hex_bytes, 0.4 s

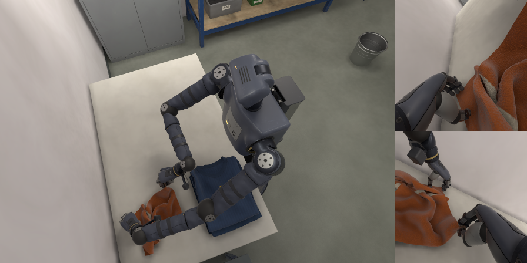R -212 1242 286, -14 98 -16, -98 -16 -12, 0, tips 13 47 121, 23 55 125, 4 56 124, -12 50 122, -28 53 109. L -375 1294 105, -16 98 -9, 66 4 -75, 45, tips 15 -16 125, 22 -77 126, 4 -77 126, -13 -77 122, -27 -79 109. Base. Camera 2113, -3 90 43, 100 4 0

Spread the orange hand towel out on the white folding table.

800800800800800800FFF8008008008008008008008008008008008008008008007FF7FC82C8008008008648008008007F37F5800800800800800800800800800800800800800
